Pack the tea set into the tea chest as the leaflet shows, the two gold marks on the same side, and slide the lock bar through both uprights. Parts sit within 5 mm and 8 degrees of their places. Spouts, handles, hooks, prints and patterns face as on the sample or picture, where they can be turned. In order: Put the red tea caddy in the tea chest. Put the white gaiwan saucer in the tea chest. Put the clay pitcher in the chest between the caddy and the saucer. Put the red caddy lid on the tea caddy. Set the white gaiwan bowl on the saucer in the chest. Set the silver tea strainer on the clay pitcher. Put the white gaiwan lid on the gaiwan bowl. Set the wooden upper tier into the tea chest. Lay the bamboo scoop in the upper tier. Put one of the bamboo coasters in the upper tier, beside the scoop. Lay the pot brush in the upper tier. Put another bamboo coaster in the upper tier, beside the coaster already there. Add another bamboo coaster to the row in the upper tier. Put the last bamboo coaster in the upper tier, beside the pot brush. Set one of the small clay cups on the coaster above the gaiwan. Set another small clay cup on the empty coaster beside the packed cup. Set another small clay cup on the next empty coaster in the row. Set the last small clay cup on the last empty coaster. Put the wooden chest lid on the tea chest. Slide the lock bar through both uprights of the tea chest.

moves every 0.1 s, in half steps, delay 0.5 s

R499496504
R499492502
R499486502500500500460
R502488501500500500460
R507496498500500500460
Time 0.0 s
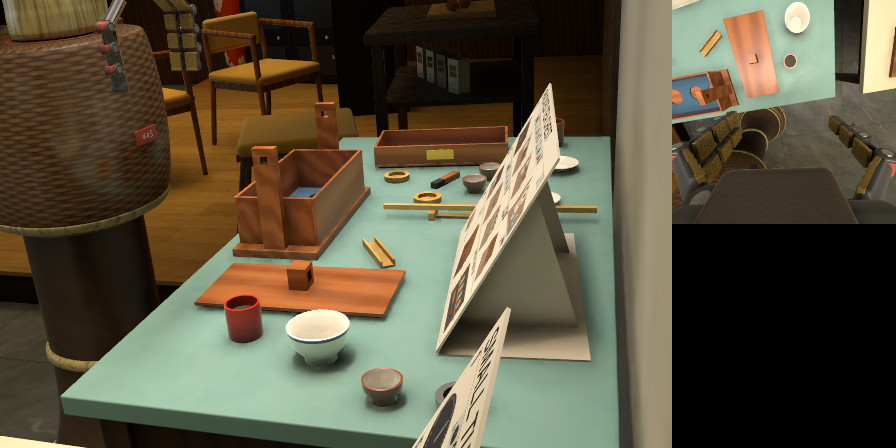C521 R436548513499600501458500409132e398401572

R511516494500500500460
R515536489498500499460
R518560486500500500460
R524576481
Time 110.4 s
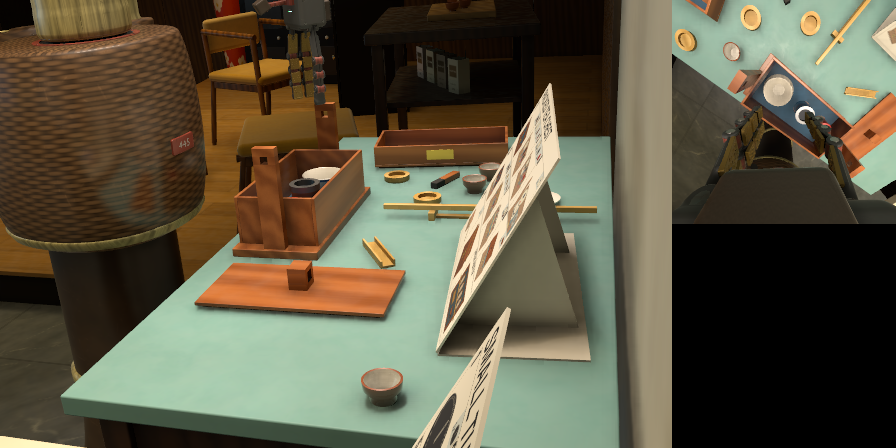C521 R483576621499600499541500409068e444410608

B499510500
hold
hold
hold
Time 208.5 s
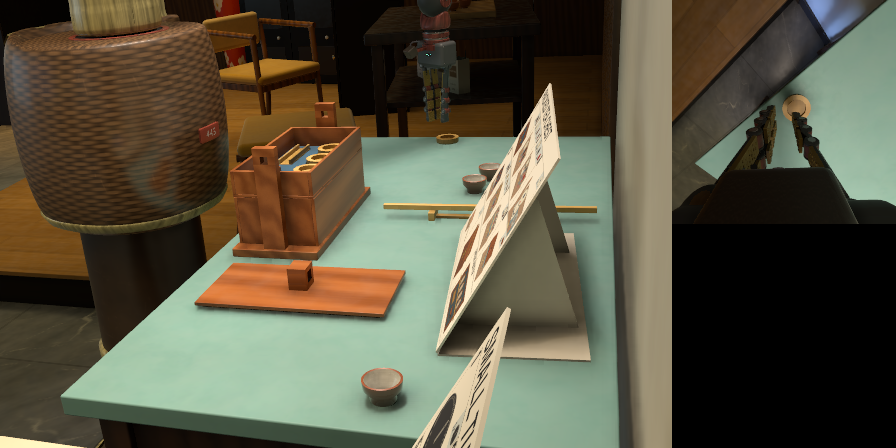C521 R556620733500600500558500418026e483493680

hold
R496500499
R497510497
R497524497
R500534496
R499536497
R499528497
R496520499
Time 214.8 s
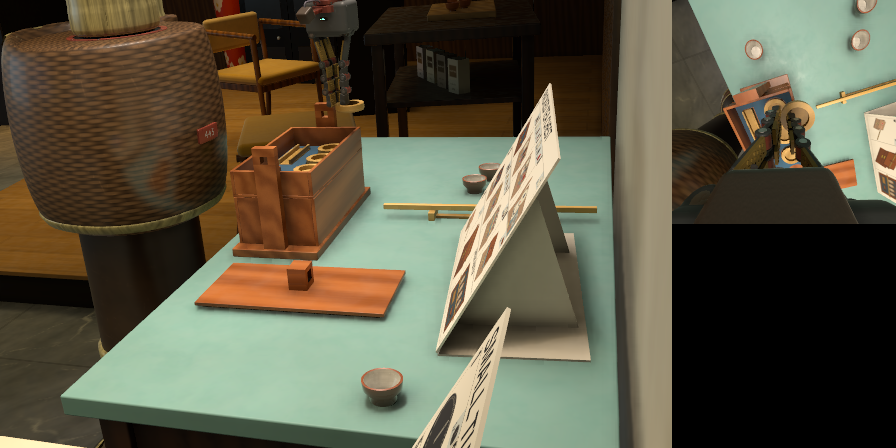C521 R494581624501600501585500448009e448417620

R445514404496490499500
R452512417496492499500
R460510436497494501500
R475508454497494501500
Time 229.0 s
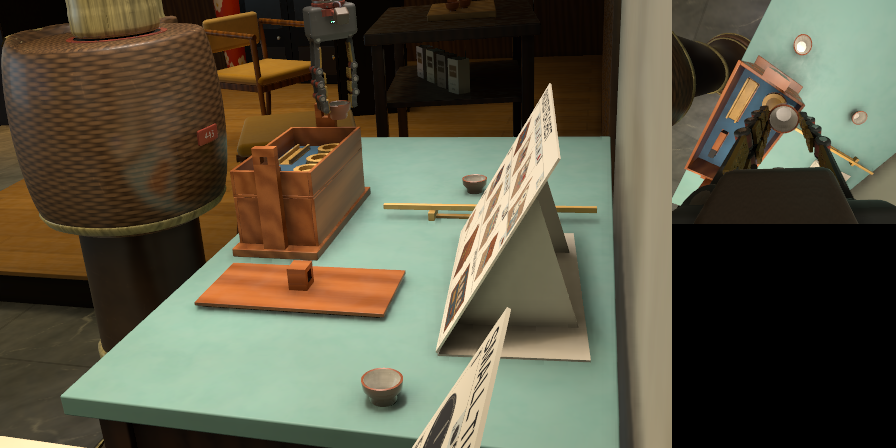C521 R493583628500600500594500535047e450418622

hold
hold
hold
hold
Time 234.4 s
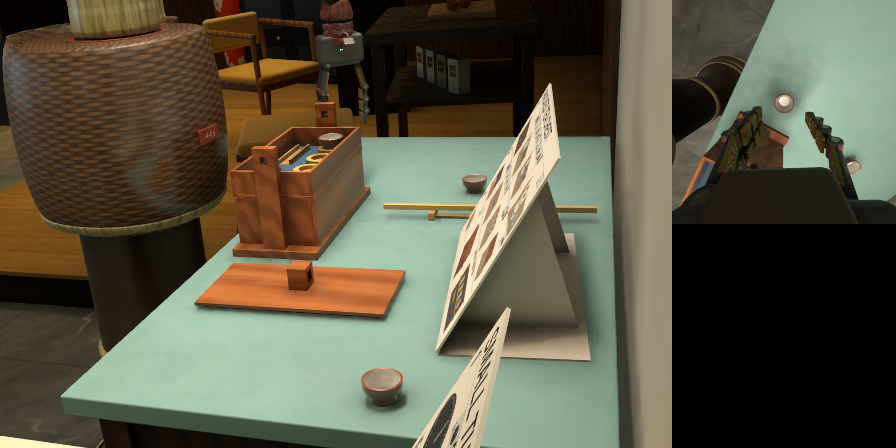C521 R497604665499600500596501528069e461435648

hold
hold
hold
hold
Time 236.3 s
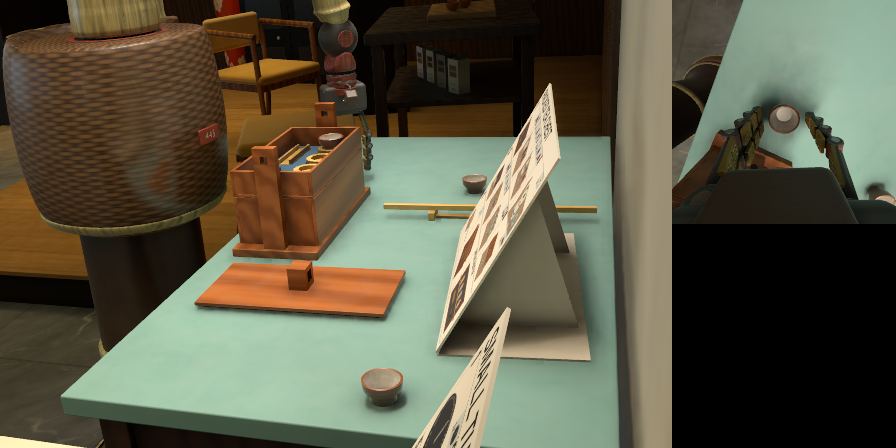C521 R497628664500600500597500526069e472457652

hold
hold
hold
hold
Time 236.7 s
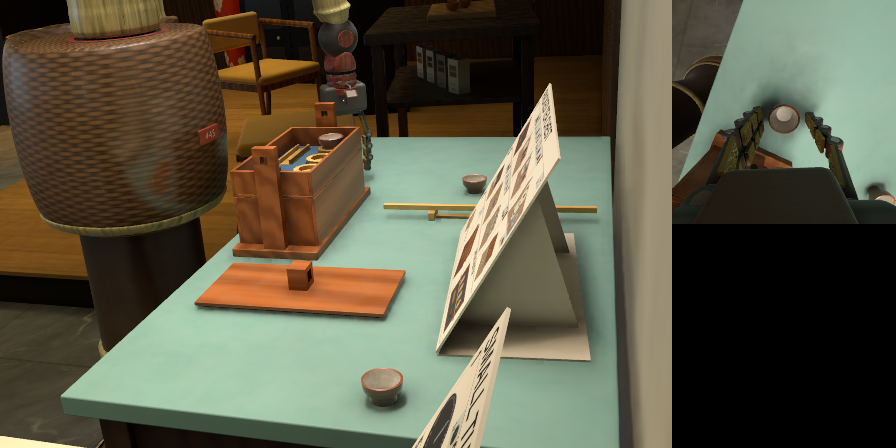C521 R497627665500600500597500526067e472457652

R498498499500500500492
hold
hold
hold
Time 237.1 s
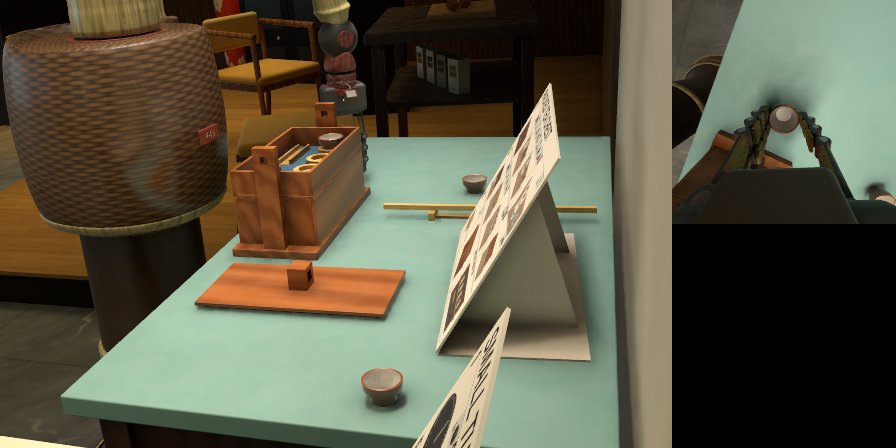C521 R497628664500600500597500526048e472457652

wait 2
R498488499500500500504
R498476499
R498456499
R496440499
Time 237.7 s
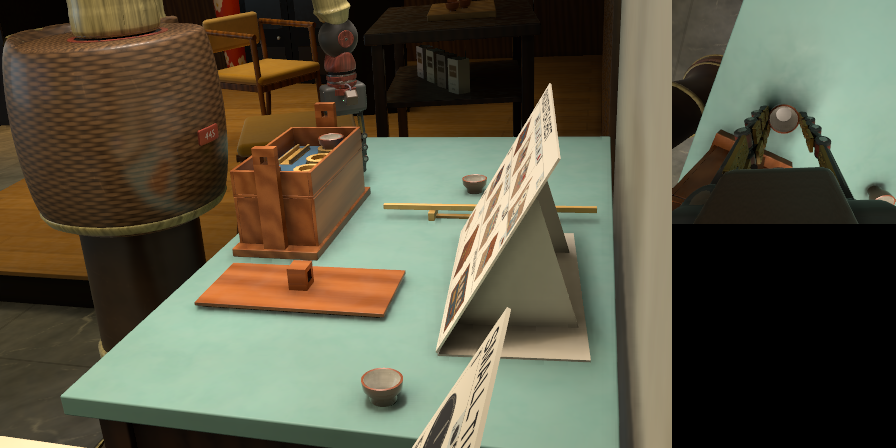C521 R497627664500600500597500526047e472457652

R498428499
R496426499
R496426499
R498426499
R498426499
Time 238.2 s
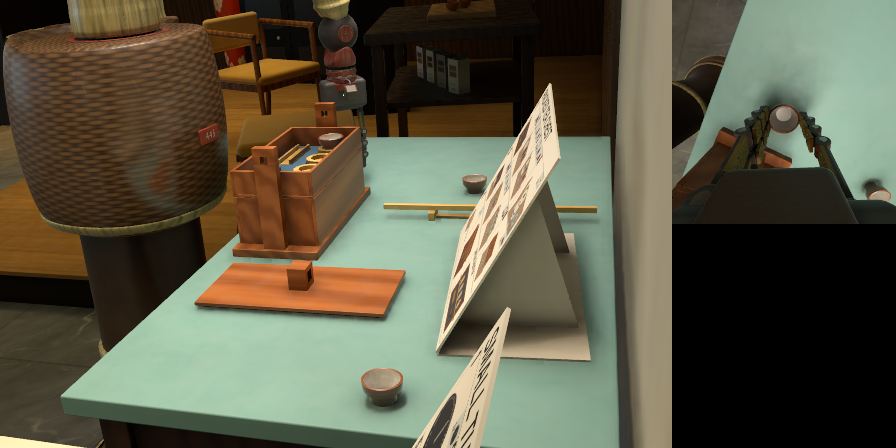C521 R497624664500600500597500526047e470454652

R498426499
R496426499
R496426499
R498426495
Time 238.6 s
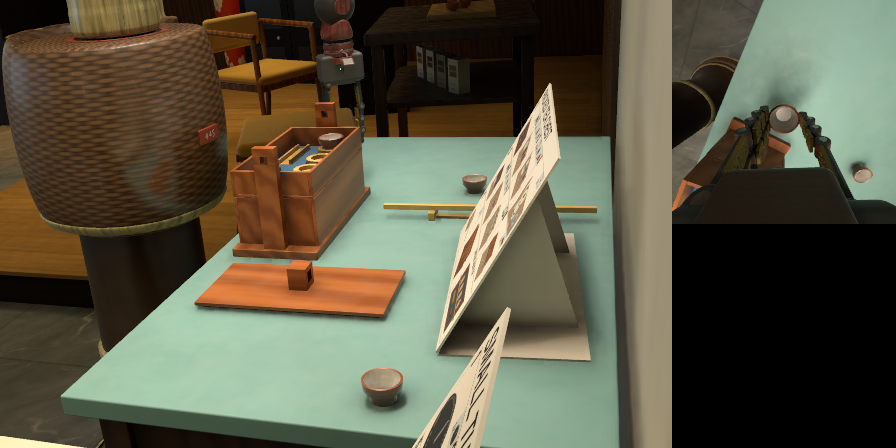C521 R497609664500600500597500526047e465441649

R495428490500498500500
R495428481500496500500
R493432474500494500500
R489440462499494502500
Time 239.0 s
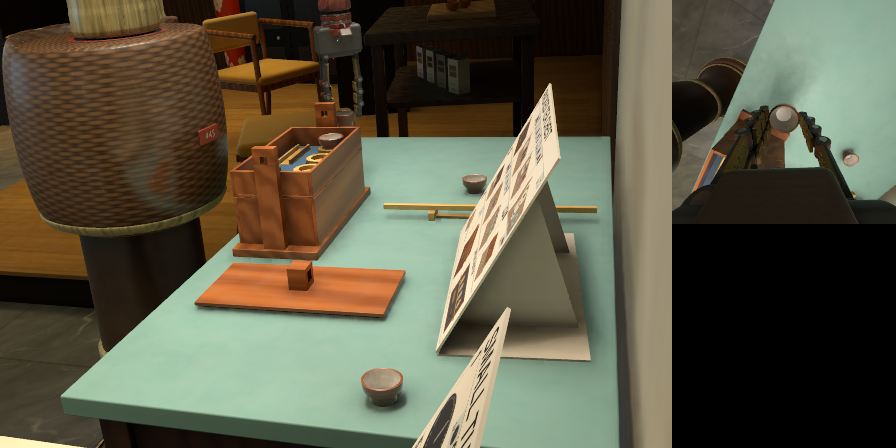C521 R497595664500600500597500526047e458430646

R486448452499492502500
R485460439498488499500
R481476426498486499500
R478494412498484499500
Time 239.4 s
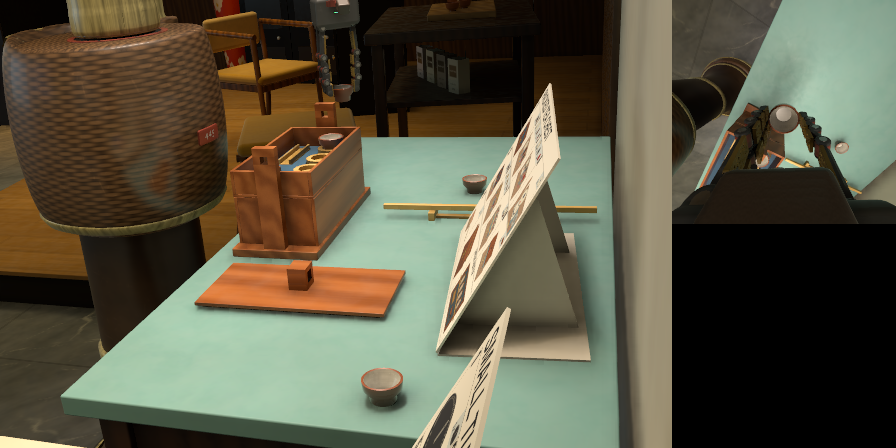C521 R497580663500600501596500527047e450419641

R475510398498482499500e496502455
R473526391498480499500
R473536391498480499500
R475540398497482501500
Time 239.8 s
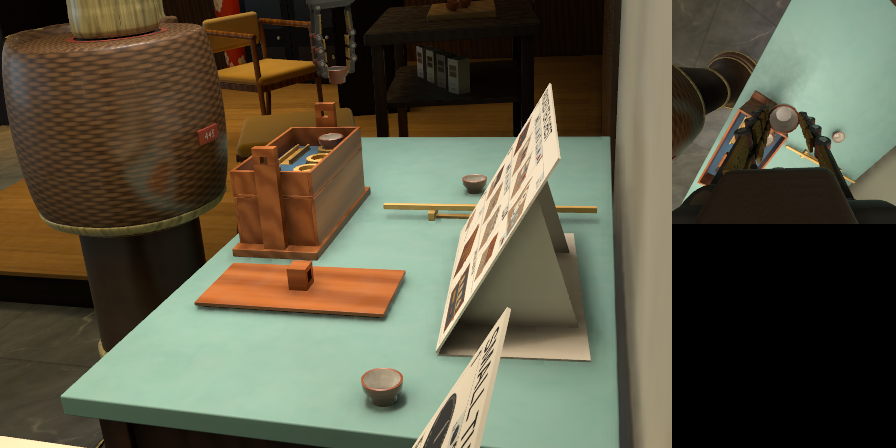C521 R495570653500600501594500533047e443411633

R476544405497482501500
R481540422498484499500
R483532438496488499500
R488520459496492499500
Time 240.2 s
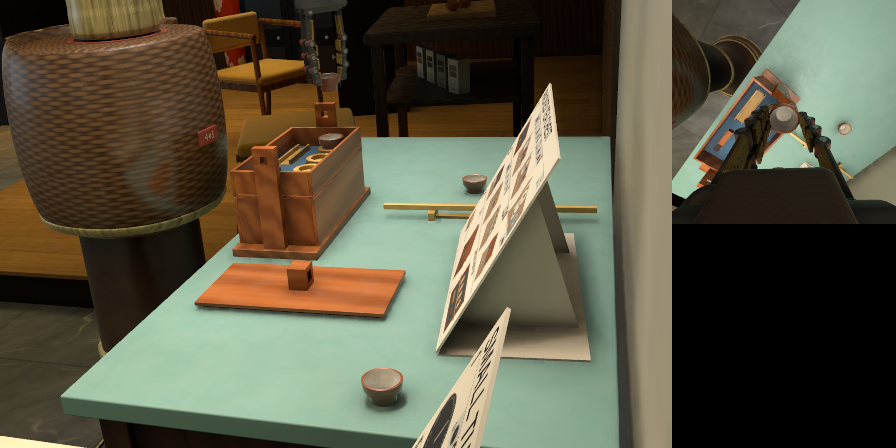C521 R490572634500600501589499545047e440411624

R490514475
R494506487
hold
hold
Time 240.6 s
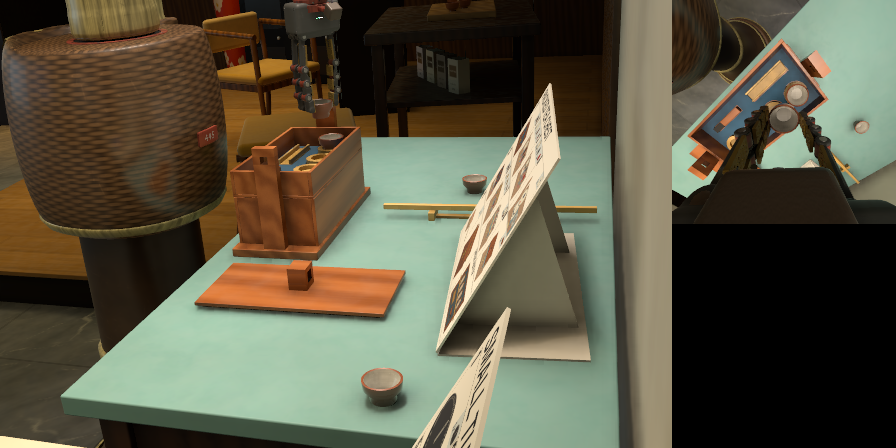C521 R486580616499600502583500556047e445415615

hold
hold
hold
R498498499
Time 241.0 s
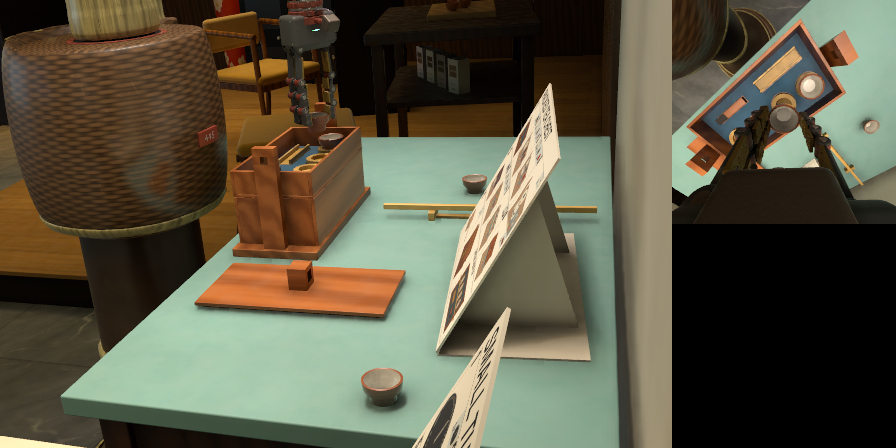C521 R484584610500600500581500559047e447417612

hold
R498498499
hold
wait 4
R498504499
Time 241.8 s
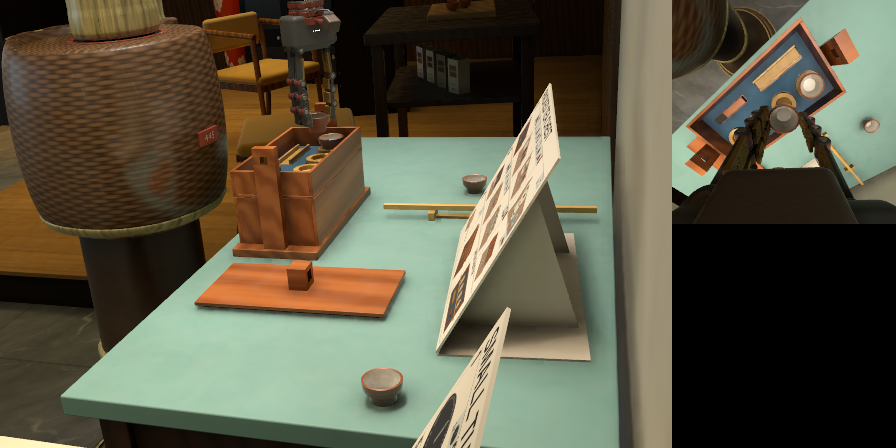C521 R484584609500600500581500559047e447417612

R498514499502498501500
R498530499
R498540499
R496544500
R496540500
R496530500
R496522499
R496514499
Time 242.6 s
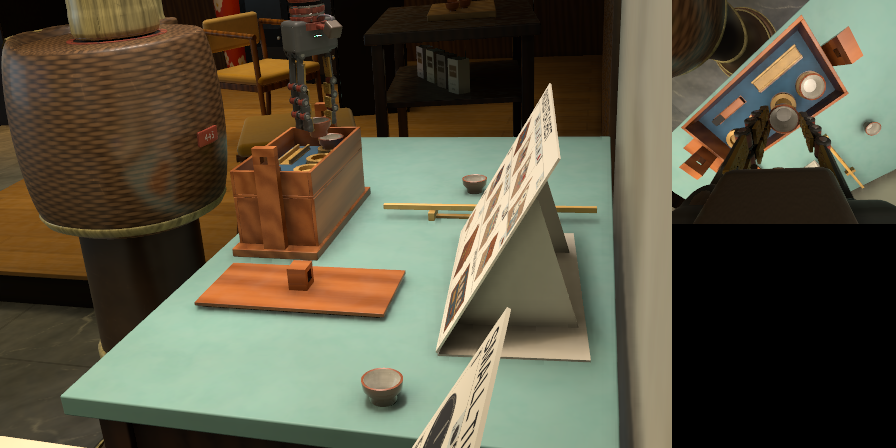C521 R485587610499600501580500559047e450420612

R496512499
hold
R498500499
hold
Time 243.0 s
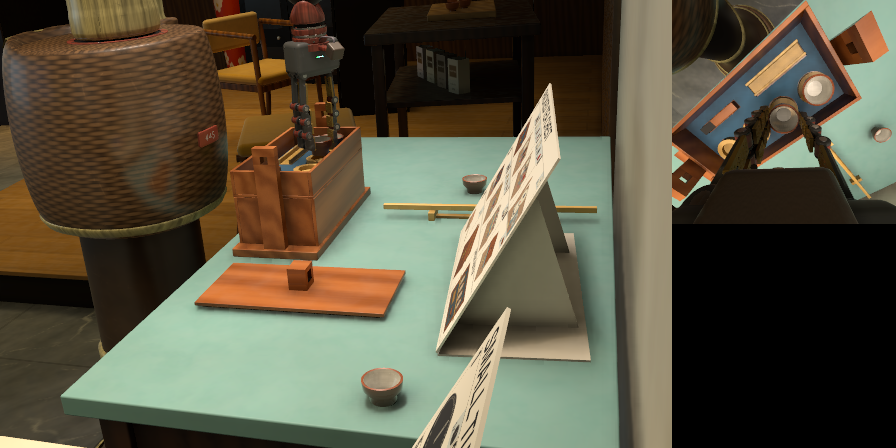C521 R485596610499600501580500559047e456426611

hold
R498498499500500500510
hold
hold
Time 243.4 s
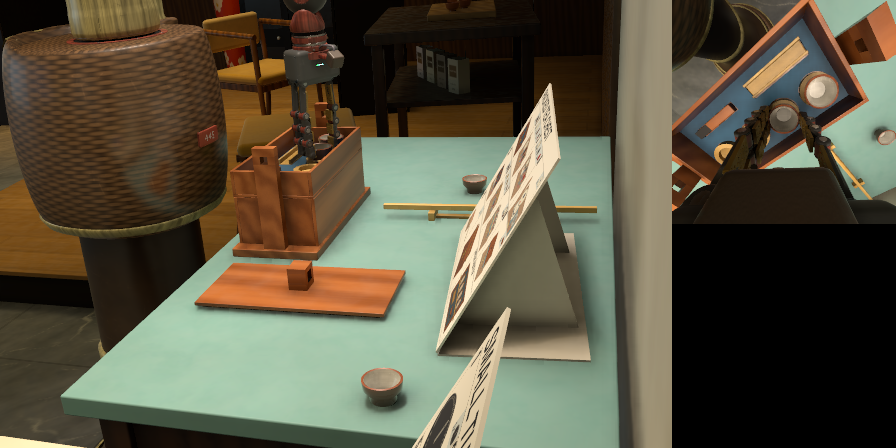C521 R484599610499600501580500559047e458429611

hold
hold
R496498499
hold
hold
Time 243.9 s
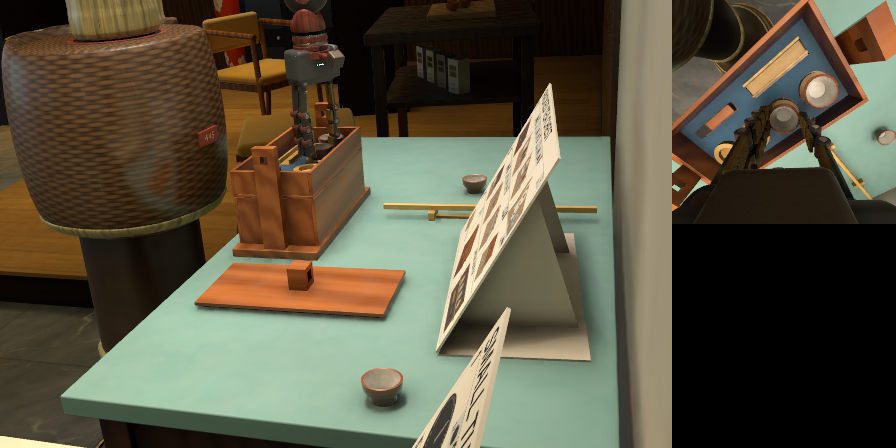C521 R485599610499600501580500559047e458429611

R498492499
R498484499
R498468499
R500452500500502500500
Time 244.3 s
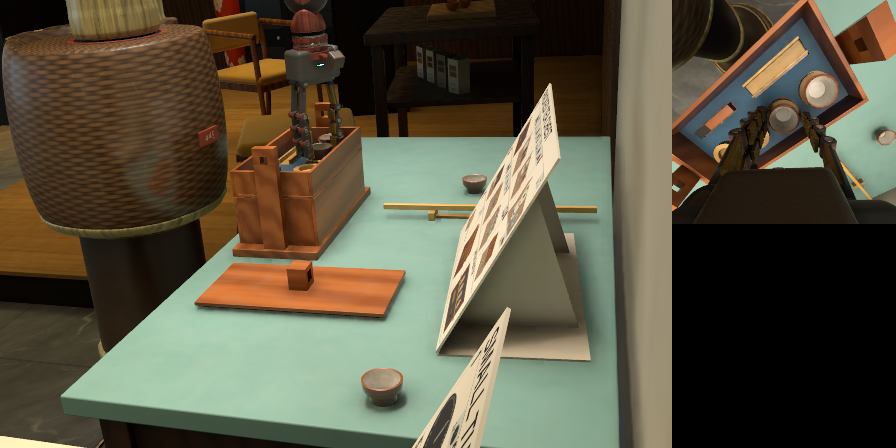C521 R485599610499600501580500559057e458429611

R506438500500504500500
R512434502500506500500
R523438507500510500511
R537446510500516500500
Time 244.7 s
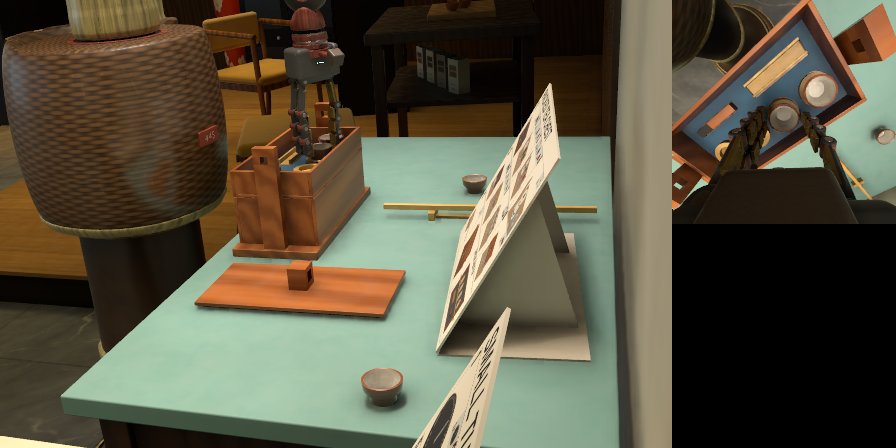C521 R484598610499600501580500559057e457428611

R554462514500522500500
R571482516502528501500
R580508520502532501500
R588526521500536500500
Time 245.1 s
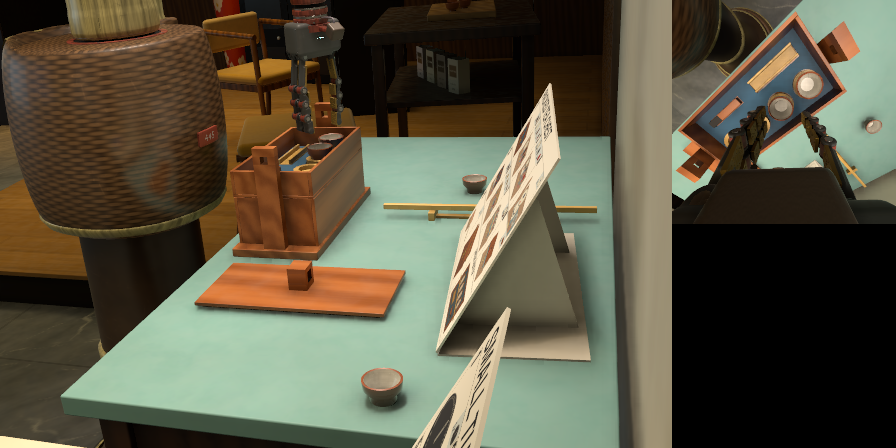C521 R487586610500600501582500557057e450420612

R589540524500538500500
R592548523501538498500
R589552524501538498500
R588554523499538497500
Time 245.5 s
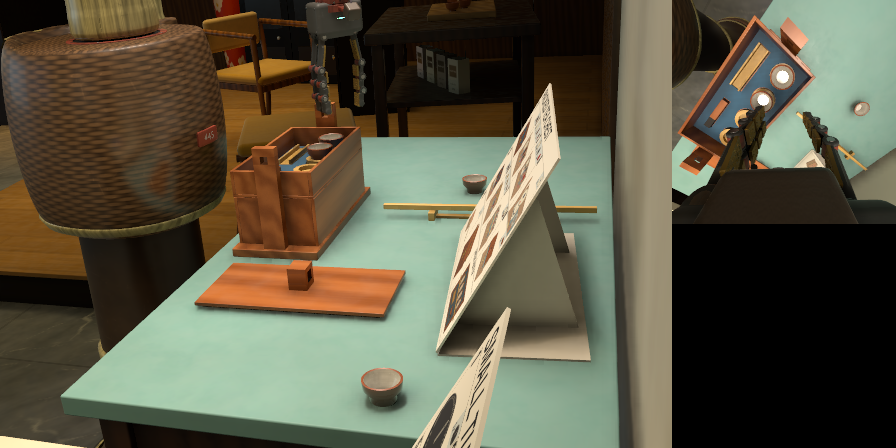C521 R499580613499600501591500542065e451417614

R590552522499538497500
R590552522501538496500
R590552522501538496500
R588552521501538498500
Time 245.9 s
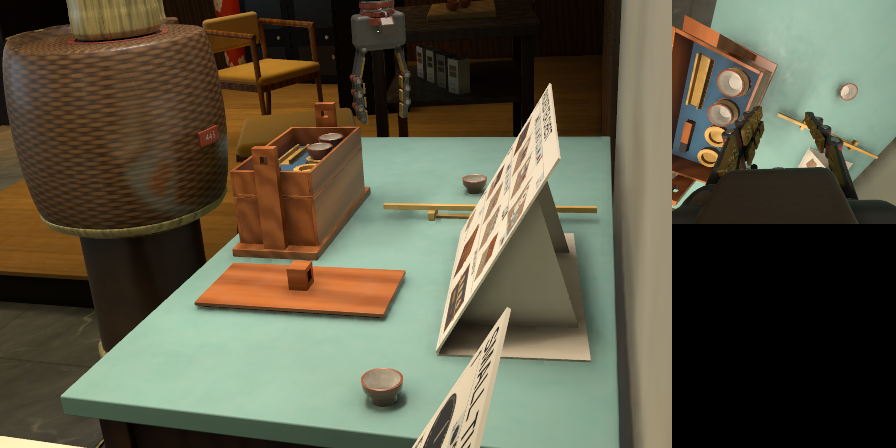C521 R518589618498600501599501517068e465427616

R582546521499534497500
R572540519500530496500
R558532516500524496500
R545524511501520498500
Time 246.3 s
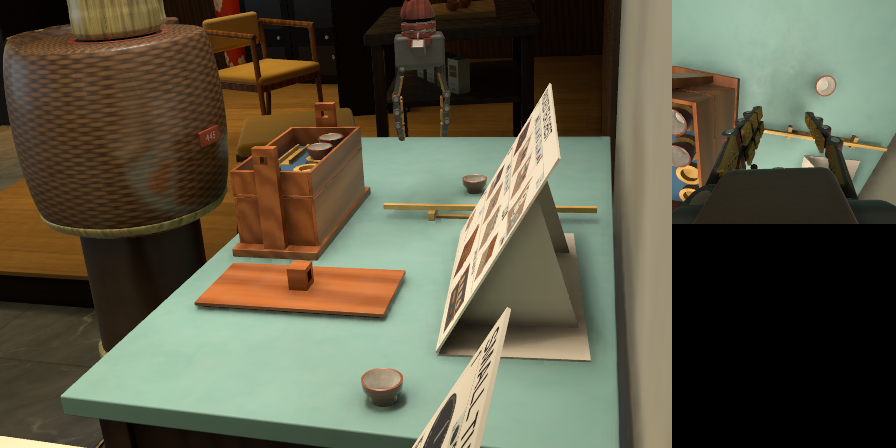C521 R537601622499600500599501489068e478441619

R531516508501514498500
R520510503501510498500
R508504501
R503498499501502498500
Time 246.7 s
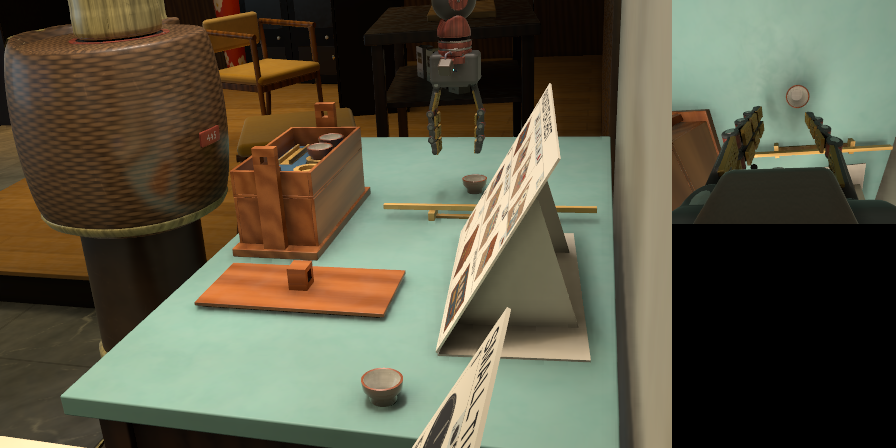C521 R554611627499600500594501467068e489456622

hold
hold
hold
hold
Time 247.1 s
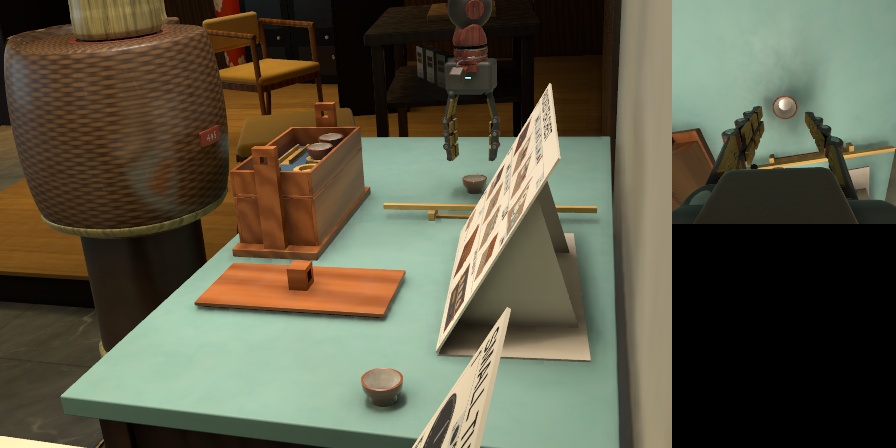C521 R560615628499600500591501458068e493464623

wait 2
R497504501
R497512501
R497528501
R497538501501500498500
R496542500
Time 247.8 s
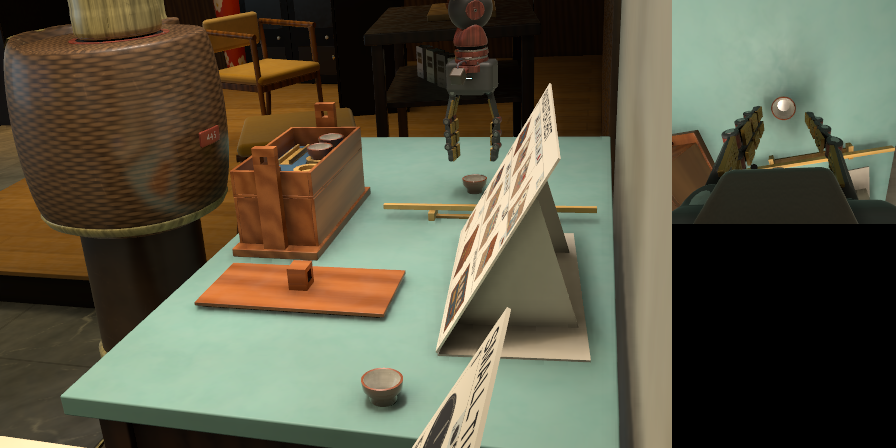C521 R560615628500600500591500457068e493464623

R497536501
R498526499
R498516499
R498504499
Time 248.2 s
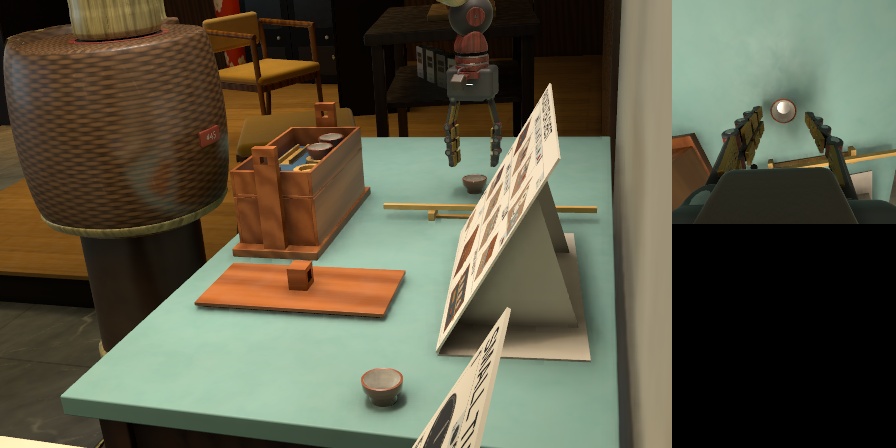C521 R561619628499600500591501458068e494467624

hold
R496496499500498500474
R496496499
hold
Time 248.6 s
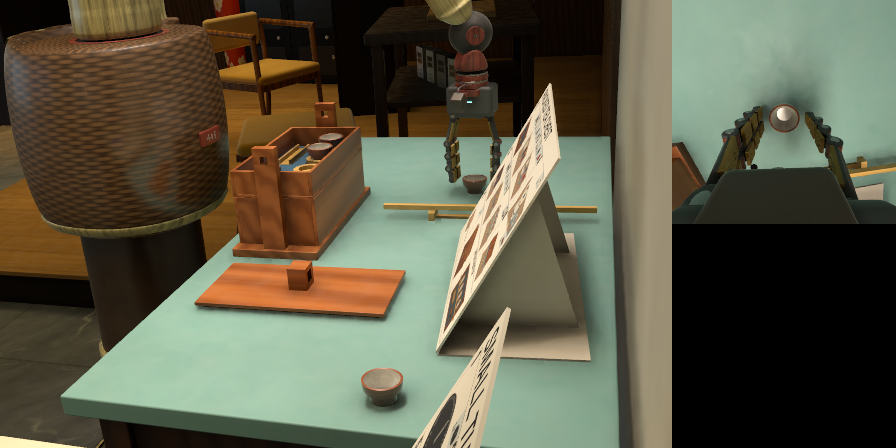C521 R561627629500600500591500457068e496474624

hold
hold
hold
hold
